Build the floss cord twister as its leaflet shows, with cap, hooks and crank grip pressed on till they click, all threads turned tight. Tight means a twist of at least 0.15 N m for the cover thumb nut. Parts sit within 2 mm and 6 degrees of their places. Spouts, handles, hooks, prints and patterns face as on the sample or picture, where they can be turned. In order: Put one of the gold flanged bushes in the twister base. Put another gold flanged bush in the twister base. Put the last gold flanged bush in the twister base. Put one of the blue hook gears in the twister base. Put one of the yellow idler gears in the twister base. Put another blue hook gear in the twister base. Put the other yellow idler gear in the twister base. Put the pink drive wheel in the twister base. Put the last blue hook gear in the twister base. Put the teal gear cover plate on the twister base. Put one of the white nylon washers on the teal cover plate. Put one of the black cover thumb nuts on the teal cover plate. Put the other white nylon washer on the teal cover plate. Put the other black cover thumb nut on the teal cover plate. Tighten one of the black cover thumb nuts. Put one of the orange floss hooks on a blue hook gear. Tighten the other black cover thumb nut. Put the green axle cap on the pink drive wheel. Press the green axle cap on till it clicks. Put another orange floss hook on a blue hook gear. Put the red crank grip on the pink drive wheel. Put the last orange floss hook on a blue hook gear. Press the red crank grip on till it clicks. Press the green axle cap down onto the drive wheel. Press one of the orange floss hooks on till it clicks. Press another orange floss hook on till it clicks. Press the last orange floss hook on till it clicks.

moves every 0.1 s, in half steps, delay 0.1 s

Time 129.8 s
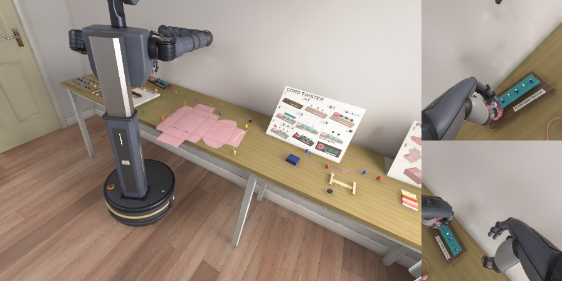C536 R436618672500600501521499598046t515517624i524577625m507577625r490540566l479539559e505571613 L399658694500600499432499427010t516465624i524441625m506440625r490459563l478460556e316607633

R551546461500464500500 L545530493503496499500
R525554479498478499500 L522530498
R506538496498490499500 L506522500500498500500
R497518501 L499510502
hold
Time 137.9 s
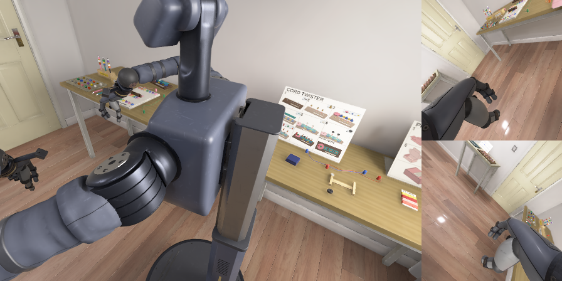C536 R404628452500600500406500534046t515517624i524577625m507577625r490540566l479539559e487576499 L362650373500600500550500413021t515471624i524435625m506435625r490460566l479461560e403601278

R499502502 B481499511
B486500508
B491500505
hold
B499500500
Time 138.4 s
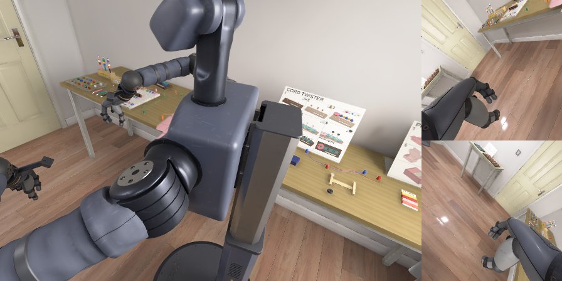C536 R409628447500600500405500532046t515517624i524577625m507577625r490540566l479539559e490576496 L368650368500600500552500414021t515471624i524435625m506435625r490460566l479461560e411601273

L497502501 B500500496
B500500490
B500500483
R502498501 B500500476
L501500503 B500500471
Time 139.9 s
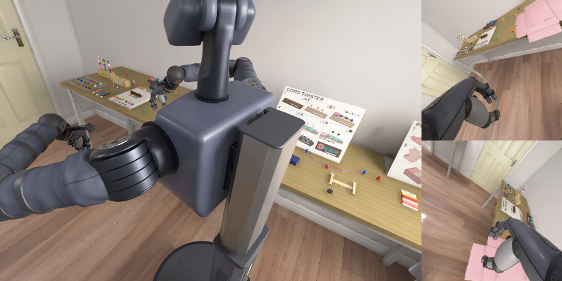C536 R455628484500600500428500569046t515517624i524577625m507577625r490540566l479539559e550576494 L385651430500600500511500401021t515471624i524435625m506435625r490460566l479461560e384601325

B499500424
L502498501 B500500421
Le497492501 B500500419
B500499417
B499499415
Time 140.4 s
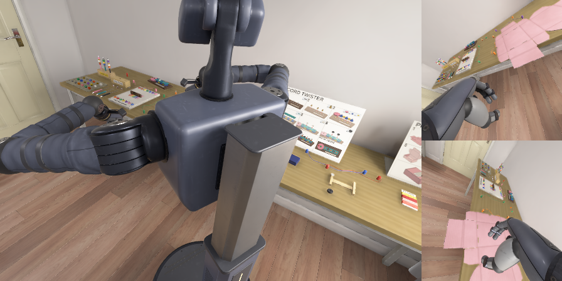C536 R494628496500600500451500587046t515517624i524577625m507577625r490540566l479539559e588576478 L411650464500600500482500402021t515471624i524435625m506435625r490460566l479461560e380600365

R503498499 L501500498500502500500 B500499414
B500499413
B500499412
B499499412
B499499411
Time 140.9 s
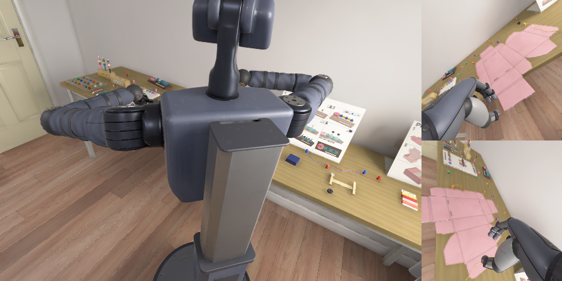C536 R539628496500600500481500598046t515517624i524577625m507577625r490540566l479539559e622576448 L450651492500600500450500413021t515471624i524435625m506435625r490460566l479461560e389600408

B499499412
B500499413
B500499414
B499499415
B499499417
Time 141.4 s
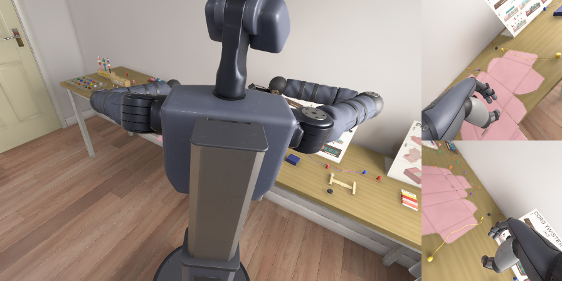C536 R581628481500600500513500599046t515517624i524577625m507577625r490540566l479539559e645576410 L496651506500600500425500433021t515471624i524435625m506435625r490460566l479461560e411600445

B499499419
B499499422
B499499425
B499499428
B499499432
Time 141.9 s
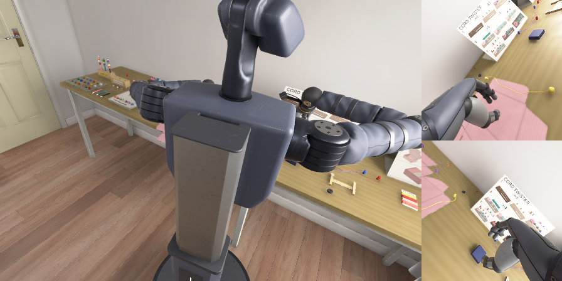C536 R613628457500600500541500591046t515517624i524577625m507577625r490540566l479539559e654576371 L538651505500600500410500457021t515471624i524435625m506435625r490460566l479461560e439600471

L498500499 B500499435
R497498501 B500499439
R499500502 B499499444
B499499448
B499499451
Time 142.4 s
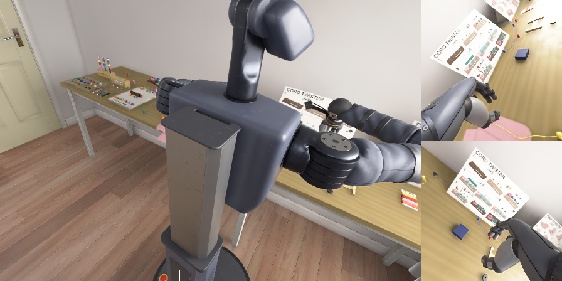C536 R632628434500600500560500580046t515517624i524577625m507577625r490540566l479539559e653576341 L569651497500600500402500478021t515471624i524435625m506435625r490460566l479461560e466600485

L498498499 B499499457
B499498462
R497500501 B500498467
B500498472
R499500502 L499500502 B499498478
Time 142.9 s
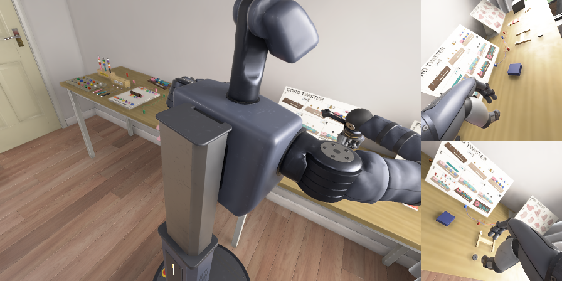C536 R641628417500600500570500571046t515517624i524577625m507577625r490540566l479539559e649576322 L587650488500600500400500492021t515471624i524435625m506435625r490460566l479461560e483600491

L497500501500498500500 B499498483
R497498501 L496500500 B500498488
hold
hold
hold
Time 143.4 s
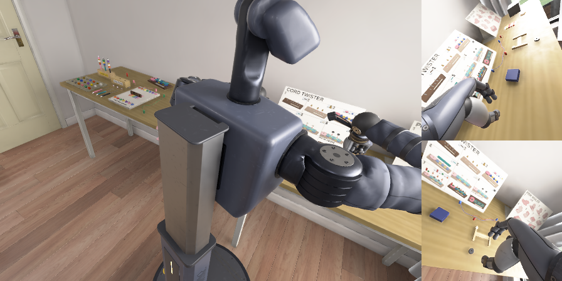C536 R643628412500600500573500569046t515517624i524577625m507577625r490540566l479539559e648576317 L592651485500600500400500495021t515471624i524435625m506435625r490460566l479461560e488600492

hold
hold
R500500500
hold
hold
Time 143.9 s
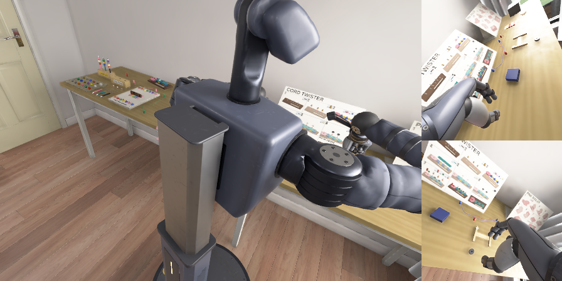C536 R643628413500600500573500569046t515517624i524577625m507577625r490540566l479539559e648576318 L591651485500600500400500494021t515471624i524435625m506435625r490460566l479461560e487600492

hold
L501500498t500501500i500499500m500499500 B500500500
R501500496 L505500491t500508500i500492500m500492500
R504500495 L516504480
R507500492 L535508458
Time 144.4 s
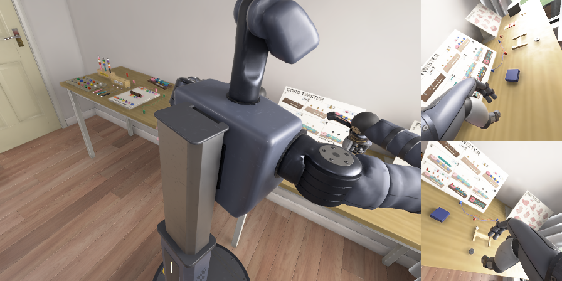C536 R643628412500600500573500569046t515517624i524577625m507577625r490540566l479539559e647576317 L593651483500600500400500494032t515477624i524429625m506429625r490460566l479461560e489601492

R513500488 L555512433500502500500t500503500
R517500483 L573514414500504500500m500499500
R518500481 L581514402
R521500478 L583514397500504500500e602520467
R524498475 L583516398e600516460
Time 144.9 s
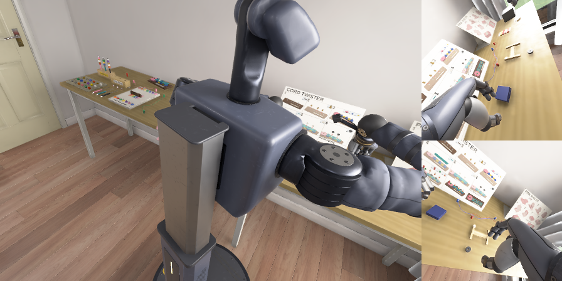C536 R647628408500600500573500569046t515517624i524577625m507577625r490540566l479539559e646576311 L611655461499600499400499497037t515479624i524427625m506427625r490460566l479461560e511607486

R530498471 L584516399501504498500e599518452
R532500467 L583518398e598518443
R532500467 L583518398501504498500
R531500469500502500500 L583520398501504498500
R528500472 L580528400500504500500
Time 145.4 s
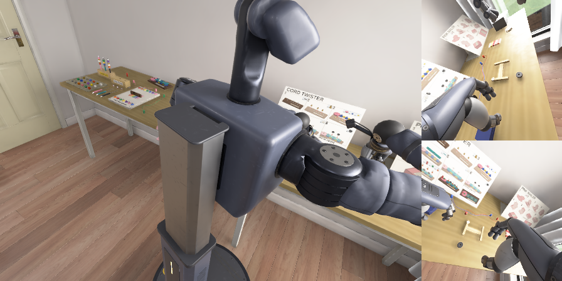C536 R655628400500600500573500568046t515517624i524577625m507577625r490540566l479539559e643576302 L634660434500600500400500500037t515479624i524427625m506427625r490460566l479461560e537611470

R522500476 L579534403500504500500e582504411
R518500481 L571546413501504498500e574490416
R514500484 L558552430e559494422
R511500489 L534546459
R507498494 L514534484
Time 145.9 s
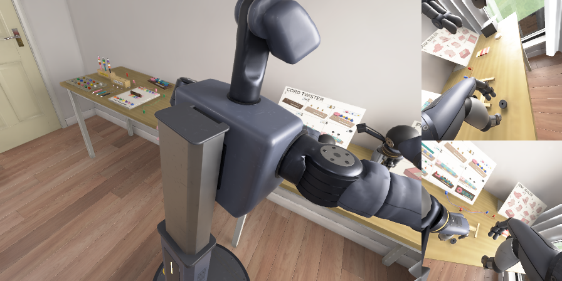C536 R660628395500600500573500568046t515517624i524577625m507577625r490540566l479539559e641577297 L651671414499600500400499503037t515479624i524427625m506427625r490460566l479461560e554611449

R503498499 L502518501
hold
L499502502500502500500
hold
hold
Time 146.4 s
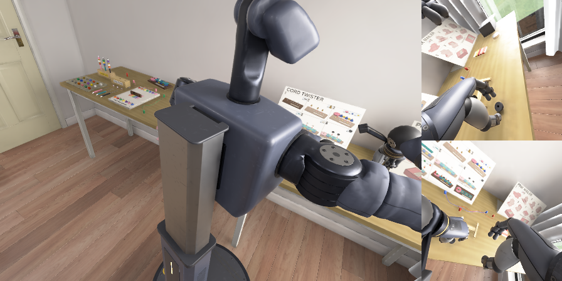C536 R661628395500600500573500568046t515517624i524577625m507577625r490540566l479539559e641577297 L651674414500600500400500504037t515479624i524427625m506427625r490460566l479461560e554612448

L500508500
L500520500
L501528498
L501526498
L500516500
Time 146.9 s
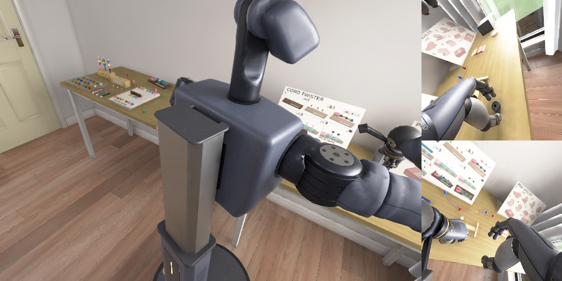C536 R661628395500600500573500568046t515517624i524577625m507577625r490540566l479539559e641577297 L651679413500600500400500504037t515479624i524427625m506427625r490460566l479461560e554614445

hold
hold
hold
Rt500505500i500495500m500496500 Lt500492500i500508500m500508500
Lt500488500i500511500m500512500
Rt500505500i500495500m500496500 Lt500488500i500512500m500512500
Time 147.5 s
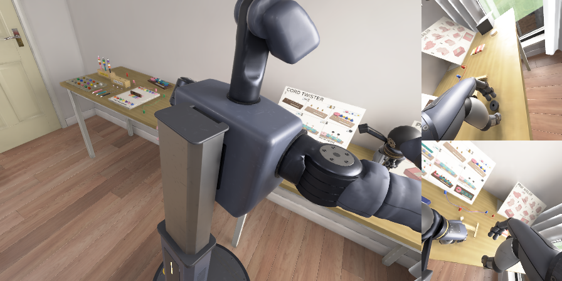C536 R661628395500600500573500568039t515520624i524573625m507574625r490540566l479539559e641577297 L651679413500600500400500504026t515474624i524433625m506433625r490460566l479461560e554615445

Rt500504500i500496500m500496500 Lt500497500i499501500m500501500l500500499
Rt500500499i500499500m500500501 Lt500499499i499499500m500499499r500500498l500500498
Rt500502500i500498500m500499500r500500499l500500499 Lt500498499
Rm500498500r499500500l501500500 Lt500496499i500503499m500504499l500500498
Rt500502500i500498500m500498500r500500499 Lr500499498
